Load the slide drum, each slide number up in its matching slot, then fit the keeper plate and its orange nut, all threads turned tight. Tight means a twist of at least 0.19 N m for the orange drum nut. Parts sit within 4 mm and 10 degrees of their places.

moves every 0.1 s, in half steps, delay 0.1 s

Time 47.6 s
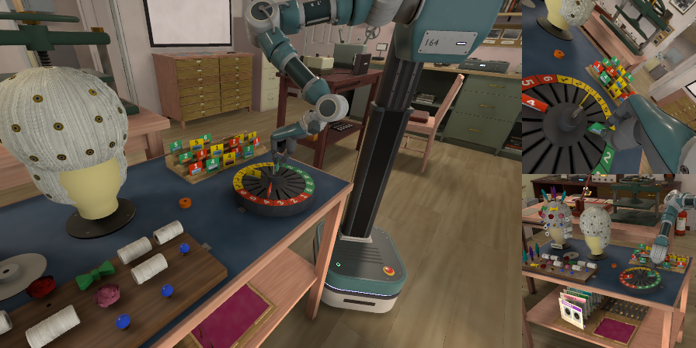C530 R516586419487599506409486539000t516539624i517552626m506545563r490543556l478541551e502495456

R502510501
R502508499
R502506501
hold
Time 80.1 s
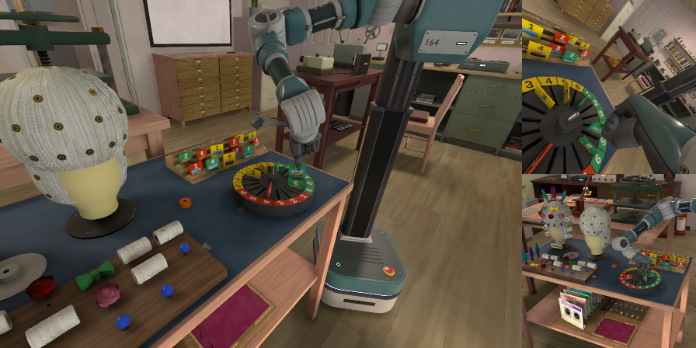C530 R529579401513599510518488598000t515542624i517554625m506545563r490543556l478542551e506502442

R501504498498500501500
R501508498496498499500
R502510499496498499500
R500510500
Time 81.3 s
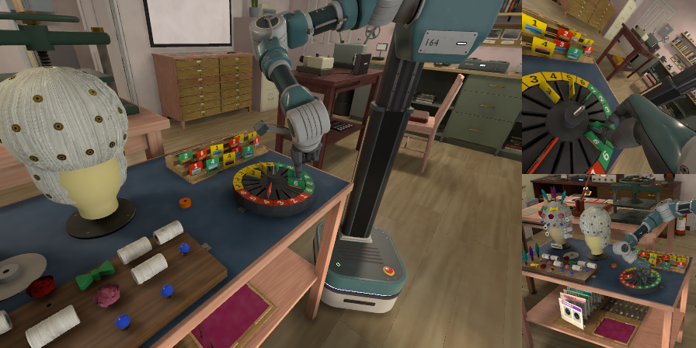C530 R529585400506599508518491598000t515542624i517554625m506545563r490543556l478542551e507505440

R506510500500500508500
R504510501499500504500
R502510501
R502508501
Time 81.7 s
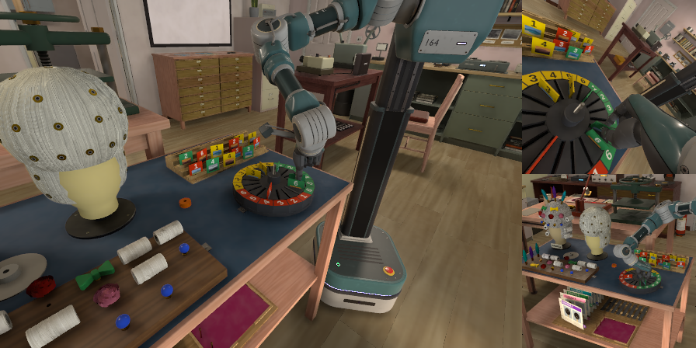C530 R530588400502600508518492598000t515542624i517554625m506545563r490543556l478542551e508506439

R502508501
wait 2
Rt502509497i501491497
R502498501t501504499i500496499
R502496501t500499500i500501500
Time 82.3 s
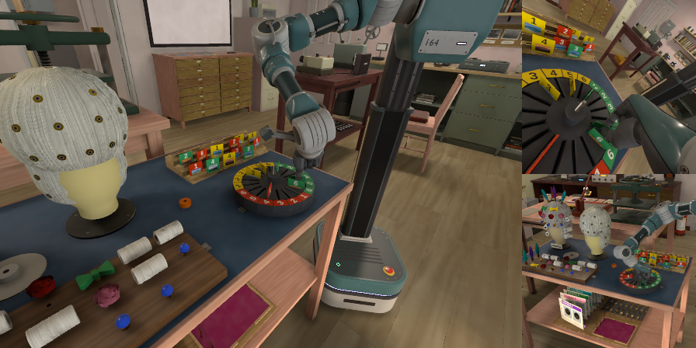C530 R530589400502600508518492598000t515541624i516555625m506545563r490543556l478542551e508506439

R502494501t500499500
R501488502t500499500i500502500
R501480504t500498500i500502500
R495466512500496500500t500496500i499504500
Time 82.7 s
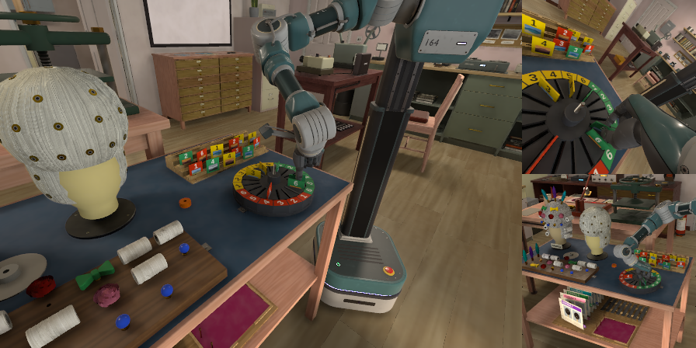C530 R530587400502600508518492598000t515539624i517557625m506545563r490543556l478542551e507505439

R486452524500492500500t500493500i499505500m500498503r500498503l500498503
R465452555501482502500i499504500m500499504r500499503l500499503
R446460585502470501500m500499507r500498506l501498506
R432474603502464501500t500498500m500500504r500499503l501500504
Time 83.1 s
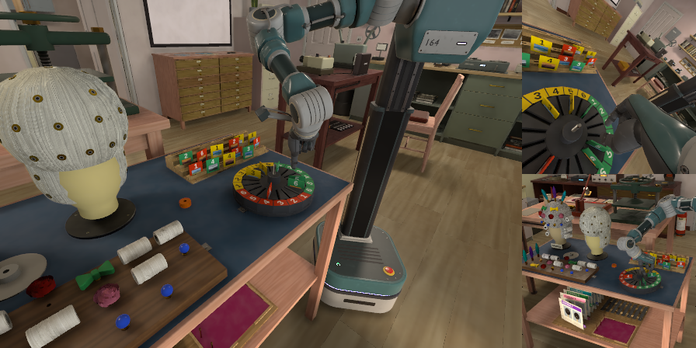C530 R522577411500600509505491600005t515533624i516562625m506544567r490542560l478540554e503496449

R429482608500462500500r500500502l500500503
R430490610500462500500m500500502r500500502l500500502
R430494610502462501500
R428500610502462501500m500500502r500500502
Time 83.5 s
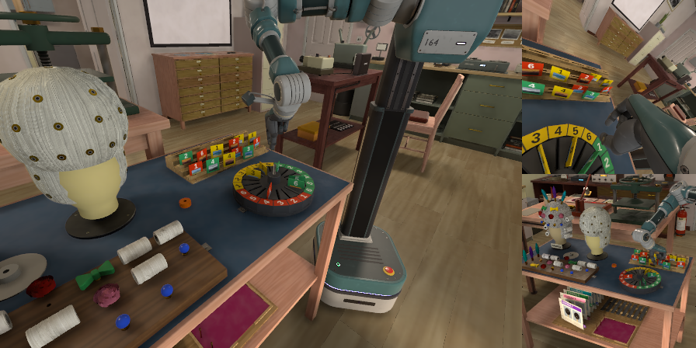C530 R504575437497600509473491596005t515532624i516562625m507544571r490541563l478540558e501481467

R428502610501462502500m500500502r500500502l500500501
R430504610501460502500m500500502
R431506607501462502500m500500502
R440510592501468502500m500500502r500499501l501499501e514454531
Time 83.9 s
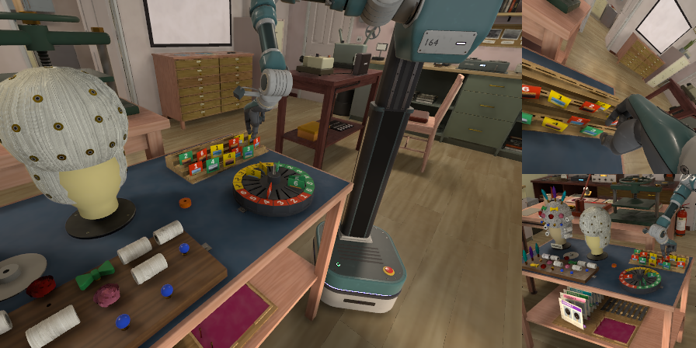C530 R491576457495600508450491586005t515532624i516562625m507544573r490541565l478540559e504465478

R450510575501474502500
R466512552501482502500r500499501
R481510532502488501500
R493506512
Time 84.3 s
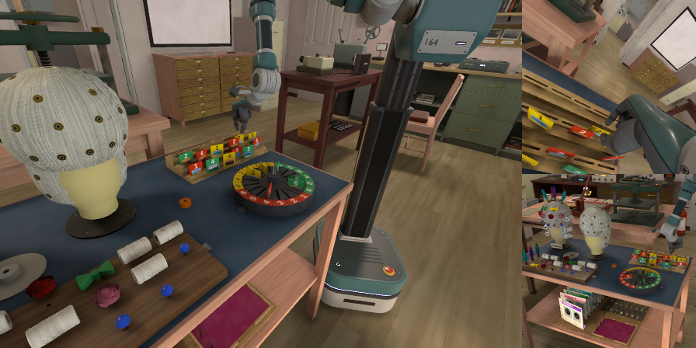C530 R482579469493599508438490578005t515532624i516562625m507544574r490540566l479539560e505460481

hold
hold
hold
hold
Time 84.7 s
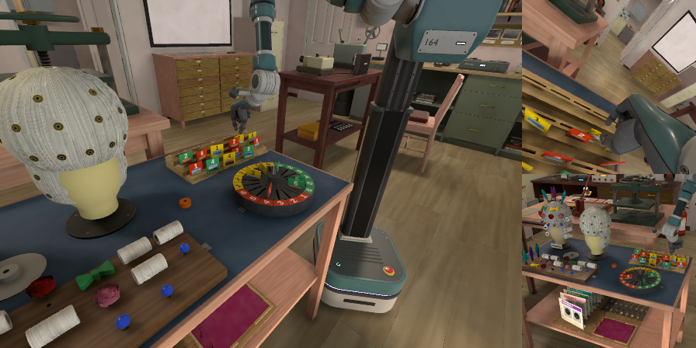C530 R482579470493599508438489578005t515532624i516562625m507544574r490540566l479539560e505461481

hold
hold
R501500498
hold
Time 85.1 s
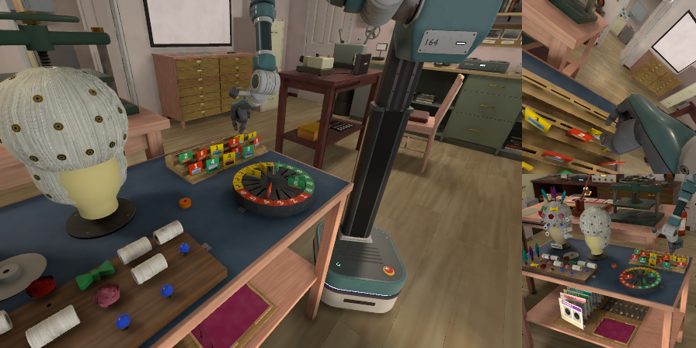C530 R482579470493599508438489578005t515532624i516562625m507544574r490540566l479539560e505461481

hold
hold
hold
hold
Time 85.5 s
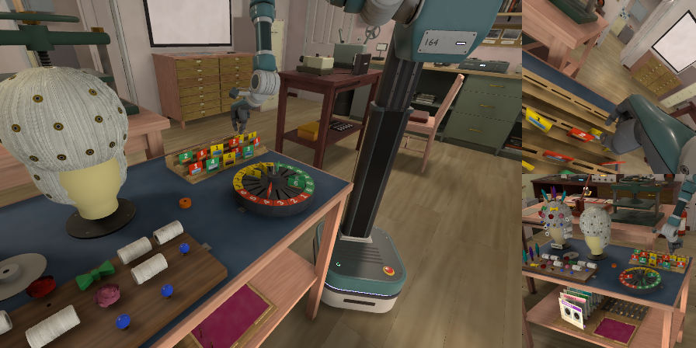C530 R482579469493599508438489578005t515532624i516562625m507544574r490540566l479539560e505461481

hold
hold
hold
hold
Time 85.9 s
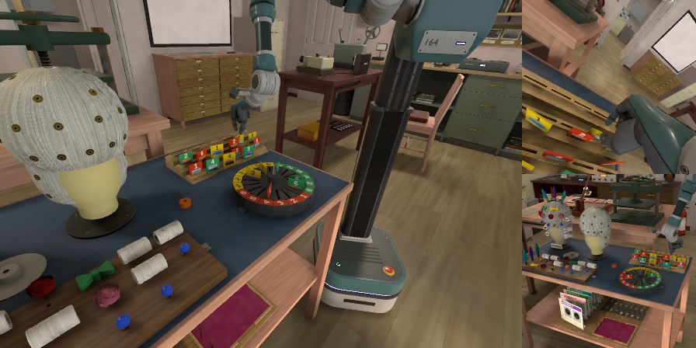C530 R482579470493599508438489578005t515532624i516562625m507544574r490540566l479539560e505461481

hold
hold
hold
R502506501
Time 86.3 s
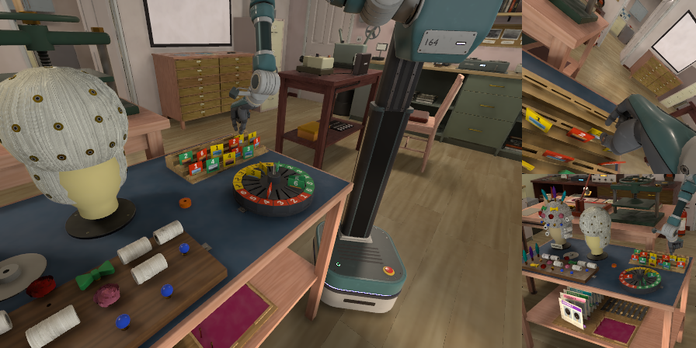C530 R482579470493599508438489578005t515532624i516562625m507544574r490540566l479539560e505461481

R502514501
R502522499
R504526499
R502520499
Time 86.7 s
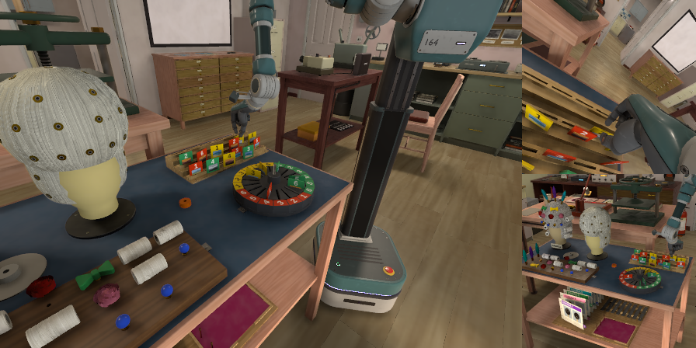C530 R482584470493599508438489578005t515532624i516562625m507544574r490540566l479539560e504464479

R502512499t500502500i500499500
R502506501t500504500i500497500
R502504501t500504500
Rt500504500i500496500
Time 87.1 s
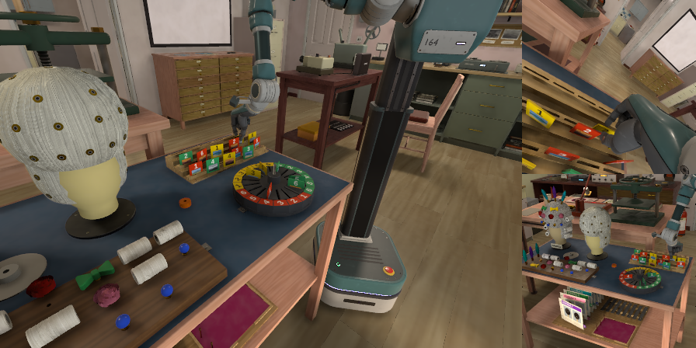C530 R482586470493599508438489578001t515535624i516560625m507544574r490540566l479539560e503466478

Rt500504500i500496500
Rt500504500
Rt500504500i501496500
Rt500504500i501496500
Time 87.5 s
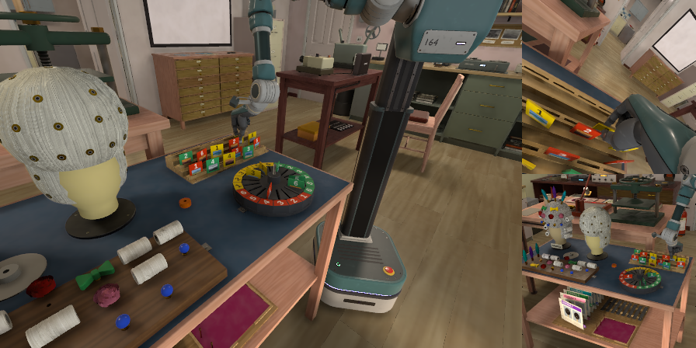C530 R482586470493599508438489578000t515539624i516556625m507544574r490540566l479539560e503466478

Rt500504500i501496500
Rt500503499i500497499
Rt501507497i501493497m500500498r500501498l500500498
Rt501511495i501489495m500500497r500500497
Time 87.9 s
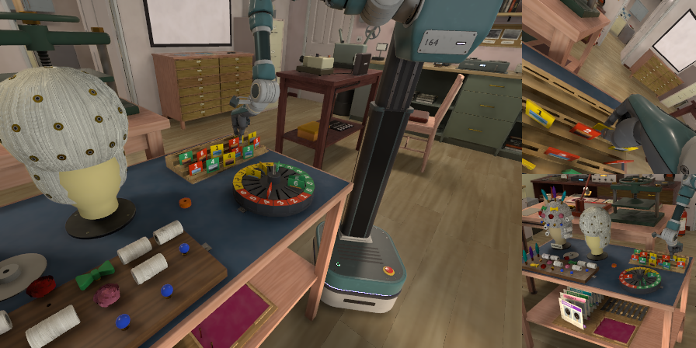C530 R482586470493599508438489578000t515540625i516555626m507544574r490540566l479539559e503466478

Ri502490496l501500497
Rt501511496i502490496m500500497r500500497
Rm500500497r500500497l501501497
R502498499m500500497r500500497
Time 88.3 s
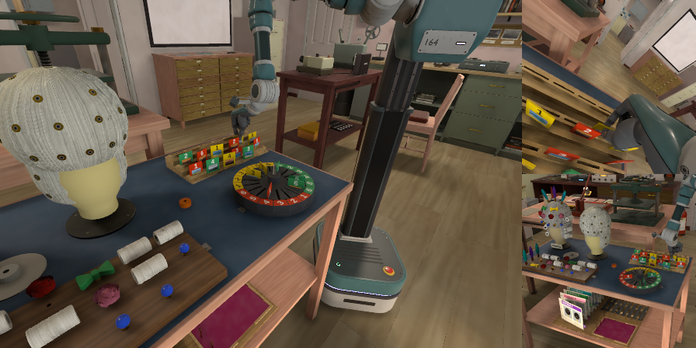C530 R482586470493599508438489578000t515541624i517554625m507544570r490540562l479539556e503466478

R502488499m500500497r500500497l500500498
R502476499m500500497r500500497l500500498
R502456501
R503438497m500500497r500501498l500501498
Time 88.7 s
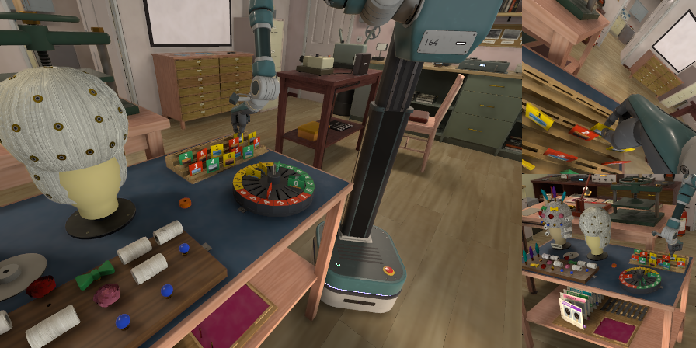C530 R482581470493599508438489578000t515541624i517554625m507544566r491540559l479540553e504462480

R504420484498506501500
R508410467499514502500e522458536
R516420436499524502500m500501498r499501499l500501499
R521438408497534503500
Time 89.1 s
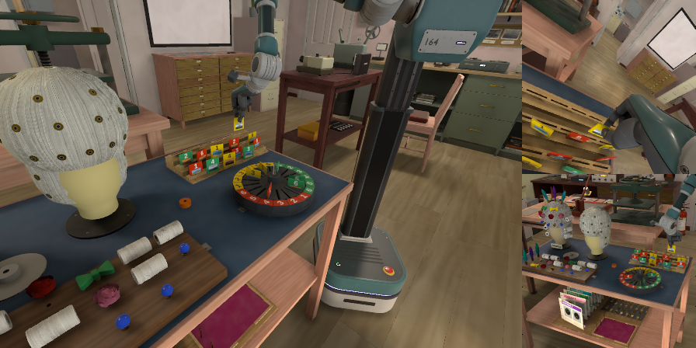C530 R483563463492599508446489583000t515541624i517554625m507544564r490541557l479541552e508454486

R526460386497542505500
R526478377497544505500t502511496r500501499
R529496374497546505500
R529506374497546505500
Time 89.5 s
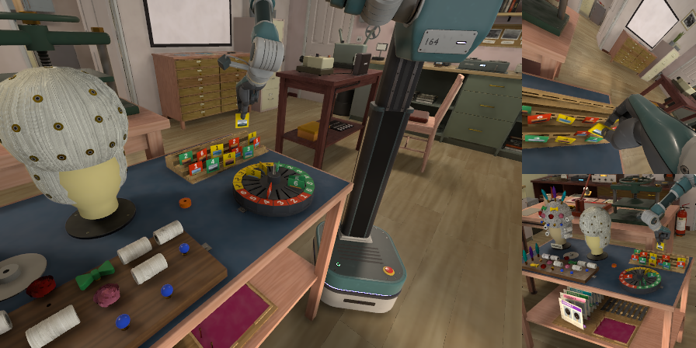C530 R488558438491599508475490596000t515541624i517554625m507545563r490542556l478541551e503468477

R530518376497546505500
R531530380498544507500
R529544389500540506500
R524556403500536506500
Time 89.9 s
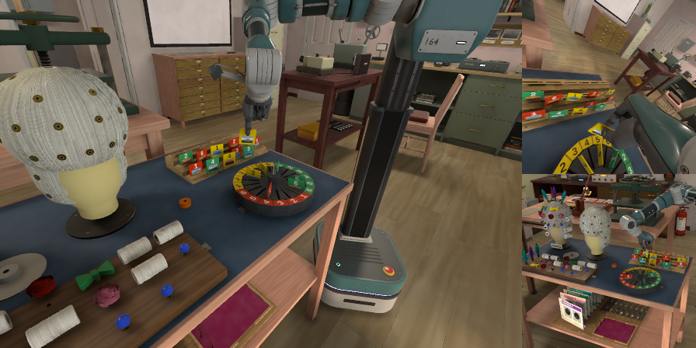C530 R494564412490599510507490599000t516541624i517554625m507545563r490542556l478541551e501490456

R518566433499526504500
R511566464499514502500
R505552488499506502500
R504532499
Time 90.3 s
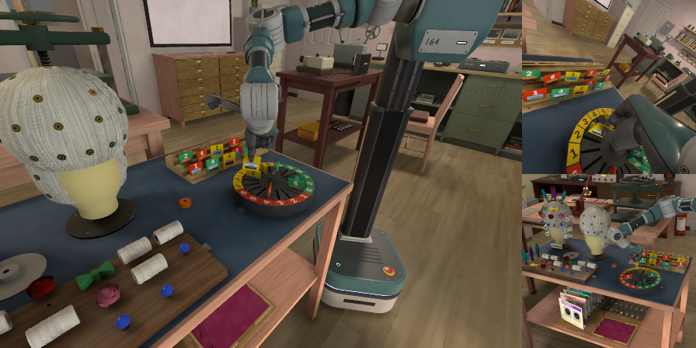C530 R496577402489599512521490597000t516541624i517554625m507545563r490542556l478541551e505502445

R502514501
R502504501
hold
hold
hold
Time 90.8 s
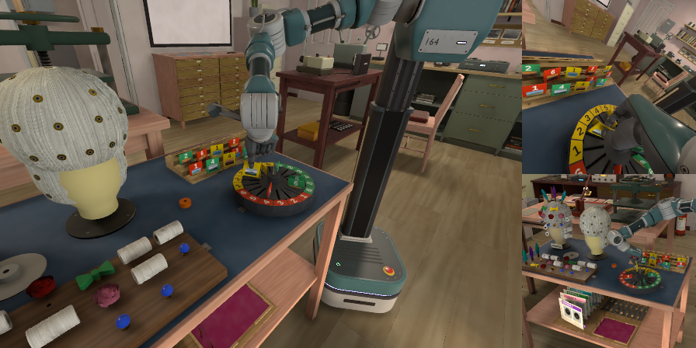C530 R496579402489599512521491597000t516541624i517554625m507545563r490542556l478541551e506502444

hold
hold
R503498503
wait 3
R502500501
R502504499504498499500
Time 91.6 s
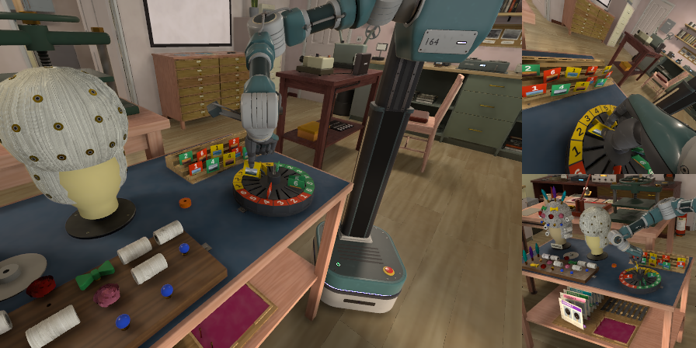C530 R497579402489599512521491597000t516541624i517554625m507545563r490542556l478541551e505502444

R502508499
R502510499
R502508501
R505508503500500500500
